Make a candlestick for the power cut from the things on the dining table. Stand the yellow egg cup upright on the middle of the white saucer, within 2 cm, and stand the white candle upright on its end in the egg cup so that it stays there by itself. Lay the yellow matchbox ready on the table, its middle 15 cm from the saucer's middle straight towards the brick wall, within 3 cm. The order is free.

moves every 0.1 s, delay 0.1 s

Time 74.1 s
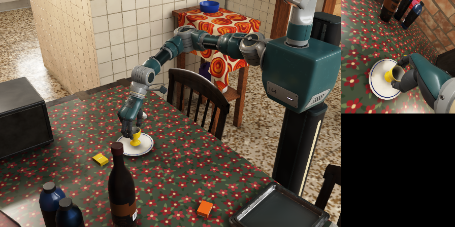C533 R464698522500600500449500414039t515521624i524575625m506574625r490543556l478542551e518638612

R500504499
R500504499
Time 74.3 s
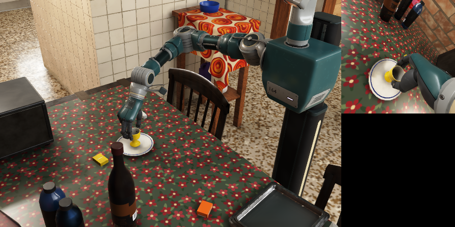C533 R463699521500600499449500414039t514521624i524575625m506574625r490543556l478542551e518639612

R501504499
R501504500
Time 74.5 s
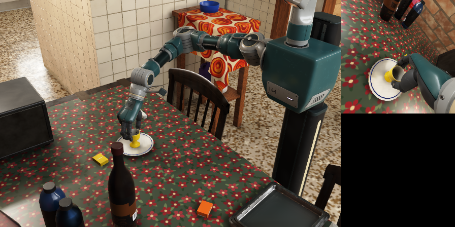C533 R463701521500600500449500414039t514521624i524575625m506574625r490543556l478542551e518639611

R501504500
R501499500
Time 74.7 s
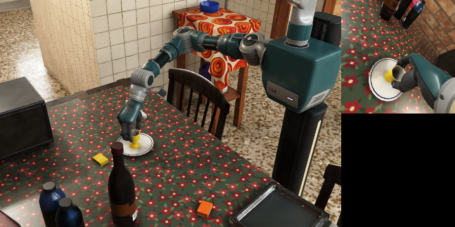C533 R463701521500600499449500414039t514521624i524575625m506574625r490543556l478542551e518639611

hold
hold
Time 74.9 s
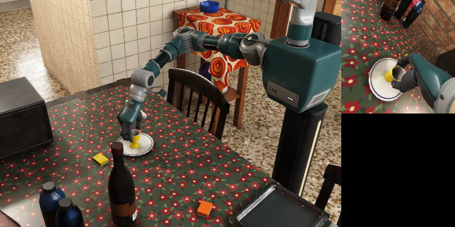C533 R463701521500600499449500414039t514521624i524575625m506574625r490543556l478542551e518639611

hold
hold
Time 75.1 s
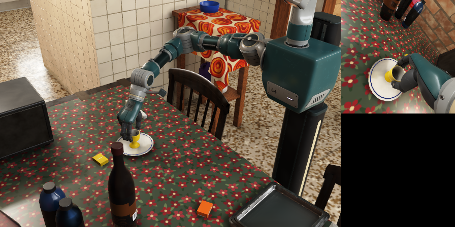C533 R463701521500600499449500414039t514521624i524575625m506574625r490543556l478542551e518639611

hold
R502499499500498500500t501509498i499494499m500496499
R502498499500497500500t501500500i500499500m500499500
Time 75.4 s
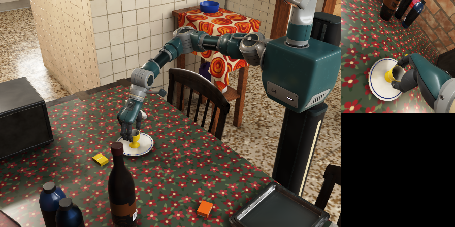C533 R463701521500600499450500414039t514521624i524575625m506574625r490543556l478542551e518639611

Rt500499500i500501500m500501500
R501498500t500499500i500502500m500502500
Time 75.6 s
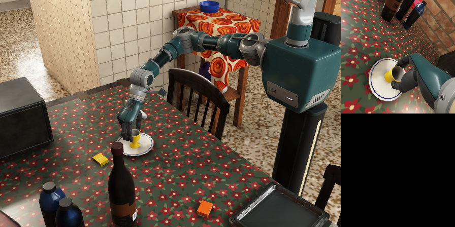C533 R463701521500600499452500412041t515519624i524576626m506574625r490543556l478542551e518639611

Rt500499500i500503500m500503500
Rt500498500i500503500m500503500
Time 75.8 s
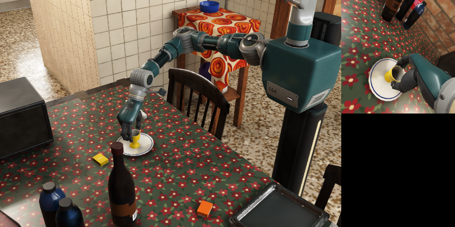C533 R463701521500600499452500412043t515518624i524577626m506575625r490543556l478542551e518639611

Rt500492500i500507500m500508500r500498504l501498502
Rt500491500i500507500m500509500r500499503l500499503
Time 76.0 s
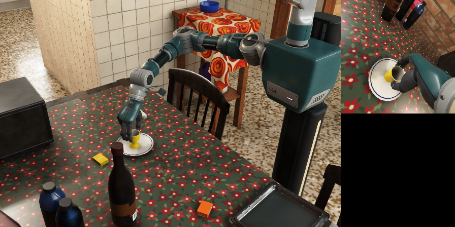C533 R463701521500600499452500412047t515517624i524579626m506578626r490543556l478542551e518639611

R501496500r500498507l501498506
R501491500r500500504l500499504
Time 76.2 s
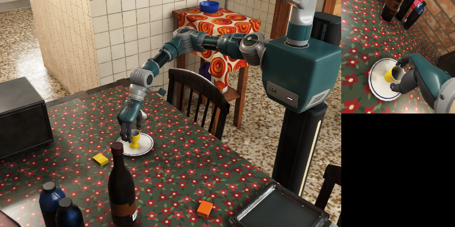C533 R463700521500600499452500412060t514510624i524585626m506585626r490542560l478540554e518639611

R502482500r500500504l500500502
R502477503501501501500r500500502l500500502
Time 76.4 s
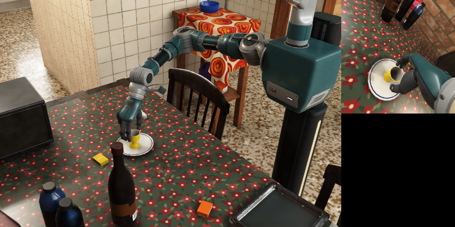C533 R463698521500600500452500412062t514509624i524585626m506586625r490541563l478540557e518639611

R502478511502503502500r500500502
R502484519502504502500t501504500i500497500m500497500r500499502l501499503
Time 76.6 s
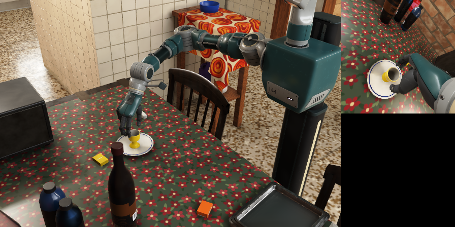C533 R463693523499600500451500413062t514509624i524585626m506586625r490541564l478540558e518637612

R502492530502506503500t501510500i500491500m500491500r500499502
R503499538503508504500t500512500i500488500m500488500
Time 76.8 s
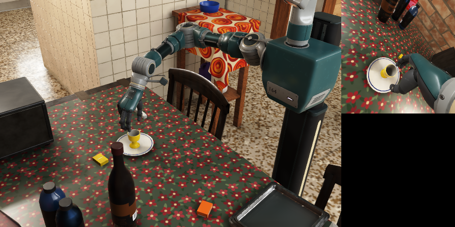C533 R463690530497600502446500416054t515513624i524582626m506582626r490541566l479539560e523633617

R503504545505510504500t500502500i500496500m500495500
R503507547505511505500t500506499i499498499m500498499r500500499l500500499
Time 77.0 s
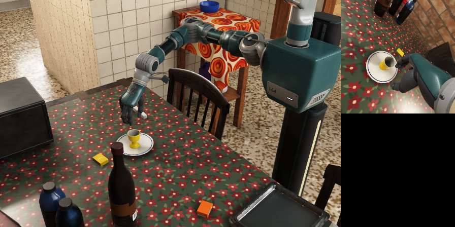C533 R464691539494600506440501420042t515518624i524575626m506575626r490540566l479539560e528628622

R503508549505511505500t500501500i500496500m500497500r499500500l500500499
R503508551505511505500t500503500i500495500m500495500
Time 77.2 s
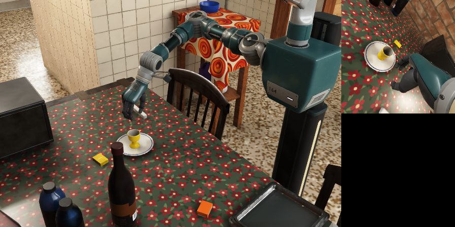C533 R464693547492599509435501424041t515519624i524576625m506576625r490540566l479539559e531626624

R503508551505511505500i500499500m500499500
R503508548505511505500t501510499i499496499m500496499r500500498l500500499
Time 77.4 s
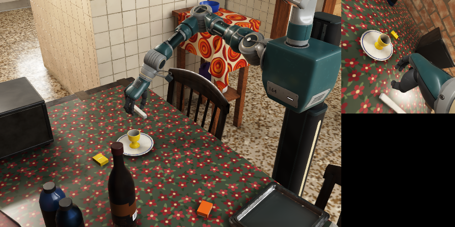C533 R464695562488598514428501431037t515521624i524572625m506572625r489540566l479539559e539618629

R503509544504510505500t500501500i500499500m500499500r501500500l500500501e519487508
R503510538504508504500t500503500i500497500m500497500l501500500
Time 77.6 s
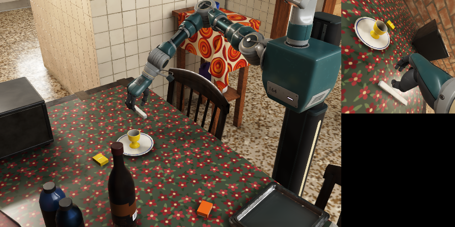C533 R464696569487598518424501435031t516525624i523571625m506571625r490540565l478539559e541616630

R502512530503506503500t499497501i500501501m500501501r500500501l501500501
R502513521503505502500i500501500
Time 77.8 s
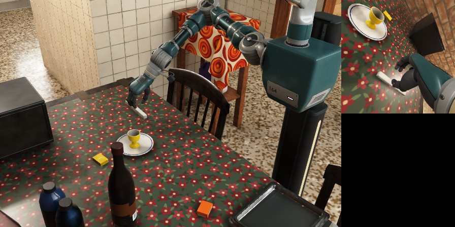C533 R465699577485597521420501440031t515524624i523570625m506570625r490540566l479539559e545614631

R501510511502503502500
R501506503
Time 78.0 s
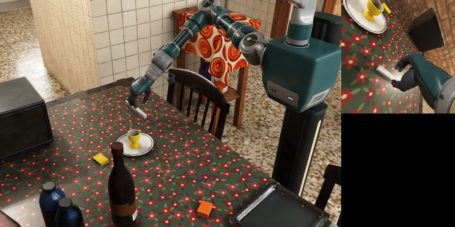C533 R465702581484596523418500443034t515523625i523571625m506571626r490540566l479539560e546614632

R501503500
hold
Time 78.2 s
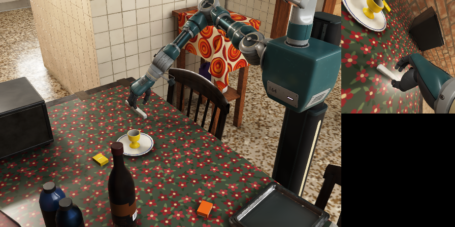C533 R465703581484596523418500443034t515523625i523571625m506571626r490540566l479539560e546614632

hold
Rm500499500
R501502499
R501506499
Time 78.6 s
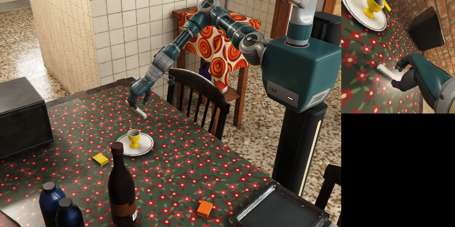C533 R465703582484596523418500443034t515522625i523571625m506571626r490540566l479539560e546614632

R501511499
R501514499499500500500
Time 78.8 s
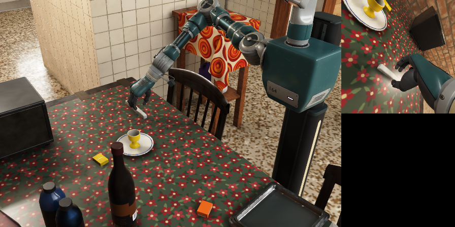C533 R465704582484596523418500443034t515522625i523571625m506571626r490540566l479539560e545614631

R501514499
R501512500500499501500t500504500i500498501m500496500
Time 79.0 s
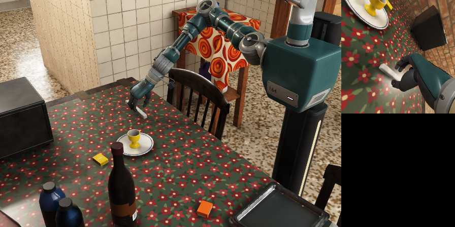C533 R465707581484596522418500443034t515522625i523571625m506570626r490540566l479539560e544616631

R501508500t500510500i500492501m500491500
R501504499500500500500t500512500i500488500
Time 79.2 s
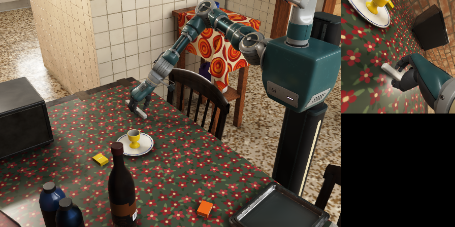C533 R464710581484596522418499442032t515523625i523571625m506570626r490540566l479539560e543617631

Rt500506499i500492499m500494499
R501501500t500501499i500497499m500498499
